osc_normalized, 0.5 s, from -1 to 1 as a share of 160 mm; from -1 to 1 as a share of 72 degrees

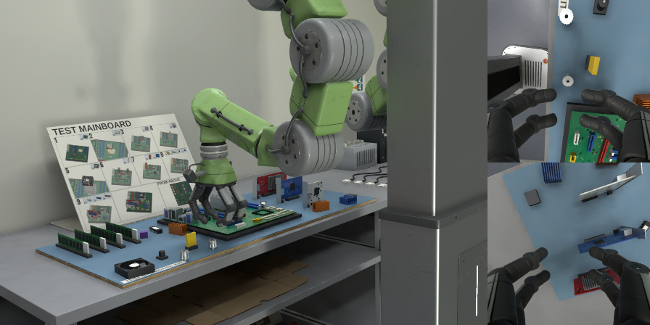R 491 -334 980, 0 0 -100, 26 97 0, 56, tips 19 -36 146, 18 36 147, -18 36 147, -18 -36 147. L 334 162 918, 0 0 -100, 99 10 0, 29, tips 18 23 131, 18 -23 131, -18 -23 130, -18 23 131. Base. Camera -613 968 1258, 72 -68 -16, -69 -72 -4

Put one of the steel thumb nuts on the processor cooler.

[0.003, 0.000, -0.001, 0.000, 0.000, 0.000, 0.11, 0.000, 0.000, 0.000, 0.000, 0.000, 0.000, 0.000, 0.000, 0.000, 0.000, 0.000, 0.000, -0.018, 0.020, -0.137, -0.004, 0.002, -0.048, 0.53, 0.000, 0.000, 0.000, 0.000, 0.000, 0.000, 0.000, 0.000, 0.000, 0.000, 0.000, 0.000, 0.000, 0.000, 0.000]
